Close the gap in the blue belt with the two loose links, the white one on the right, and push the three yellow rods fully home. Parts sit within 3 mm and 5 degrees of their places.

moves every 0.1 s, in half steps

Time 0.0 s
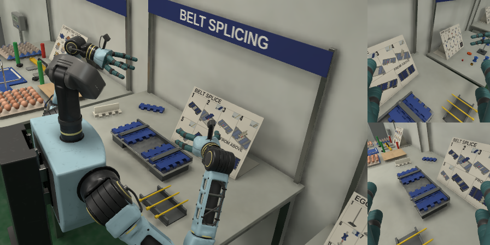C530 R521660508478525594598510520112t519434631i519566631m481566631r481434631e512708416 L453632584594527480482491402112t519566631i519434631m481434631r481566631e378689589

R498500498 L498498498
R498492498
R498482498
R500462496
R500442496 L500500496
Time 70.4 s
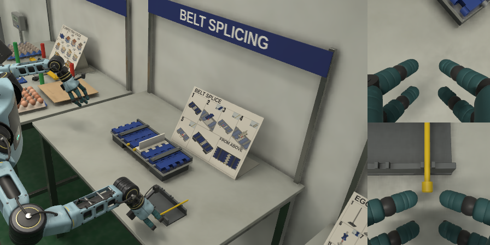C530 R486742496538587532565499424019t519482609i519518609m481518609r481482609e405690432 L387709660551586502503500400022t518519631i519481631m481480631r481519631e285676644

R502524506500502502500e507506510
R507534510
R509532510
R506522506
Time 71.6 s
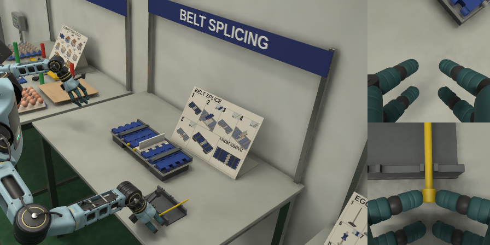C530 R487749499538587532565500424010t519488610i519513610m481510609r481490609e406692435 L387709660551586502503500400022t518519631i519481631m481480631r481519631e285676644

Rt500499499i500500499m500495500r500505500
Rm500495500r500505500
Rt500502499i500498499m500499499r500501499
Rt500504497i500494496m500497496r500503496
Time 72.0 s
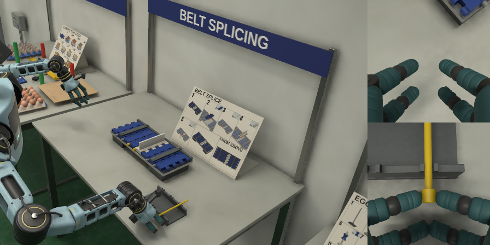C530 R487749498538587532565500424010t519487609i519514609m481507609r481493609e406692435 L387709660551586502503500400022t518519631i519481631m481480631r481519631e285676644

Rt500506496i500491494m500493494r500507494
Rt500506496i500490494m500492494r500508494
Rm500493495r500507495
R498492498t500506497
R496478496
R482460497
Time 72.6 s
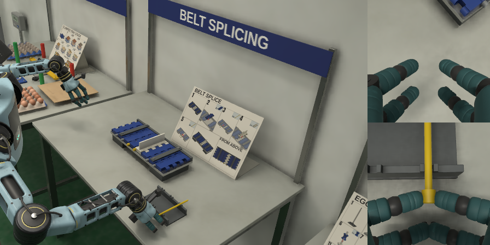C530 R487748498538587532565500424007t519489608i519512609m481506607r481495607e406692434 L387709660551586502503500400022t518519631i519481631m481480631r481519631e285676644

R460444500502500500500
R437448522
R423464551502500498500
R417486579
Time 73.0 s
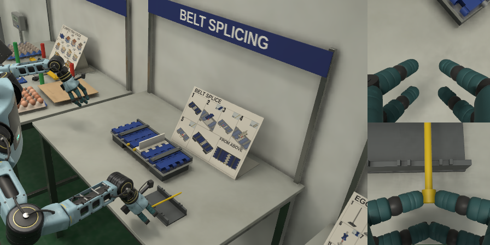C530 R479739501538586532564500423007t519489608i519512609m481506607r481495607e403688430 L387709660551586502503500400022t518519631i519481631m481480631r481519631e285676644

R415498593502498498500
R416502597
R414502597504498498500
R414502597e514536537
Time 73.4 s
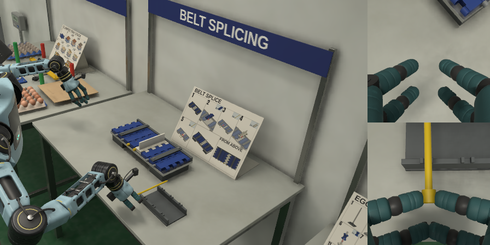C530 R464739517539586533565500424007t519489608i519512609m481506607r481495607e404693433 L387709660551586502503500400022t518519631i519481631m481480631r481519631e285676644

R414500597504500498500
R416500597
R416502597502500498500
R418502597502498498500
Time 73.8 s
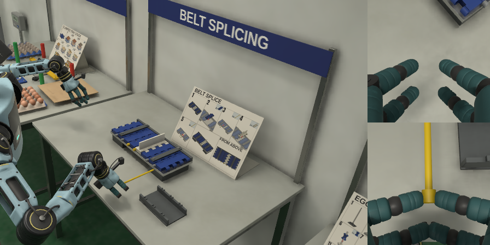C530 R450740534540585534565500424007t519489608i519512609m481506607r481495607e407700442 L387709660551586502503500400022t518519631i519481631m481480631r481519631e285676644

R420504597e515550579
R427506594e513546585
R435510594502500498500e509542590
R447512583e505534582
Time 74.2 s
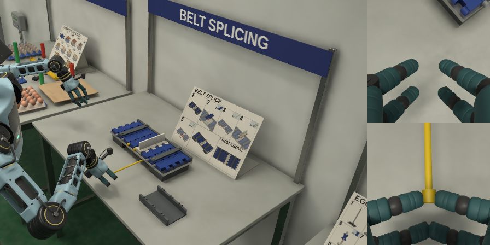C530 R437741551541584535565500424007t519489608i519512609m481506607r481495607e408709456 L387709660551586502503500400022t518519631i519481631m481480631r481519631e285676644

R460510564
R474506540
R485502519
hold
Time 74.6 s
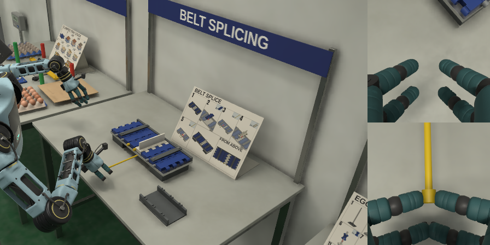C530 R431742560541584535565500424007t519489608i519512609m481506607r481495607e408712465 L387709660551586502503500400022t518519631i519481631m481480631r481519631e285676644

hold
hold
R504500502500500502500
R510502507500502502500
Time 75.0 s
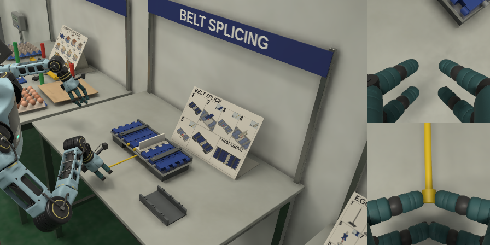C530 R431743560541584535565500424007t519489608i519512609m481506607r481495607e408712466 L387709660551586502503500400022t518519631i519481631m481480631r481519631e285676644

R517502513498504502500
R521502517
R523500519
R525498521
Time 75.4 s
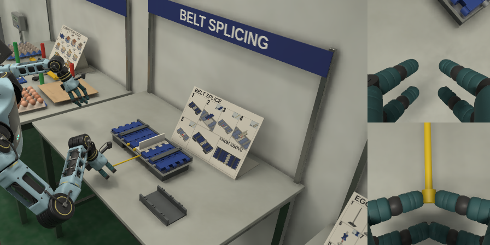C530 R435743564541585534564500423007t519489608i519512609m481506607r481495607e409712470 L387709660551586502503500400022t518519631i519481631m481480631r481519631e285676644

R536498528
R548498537
R559498547e521484551
R565498552e523480557
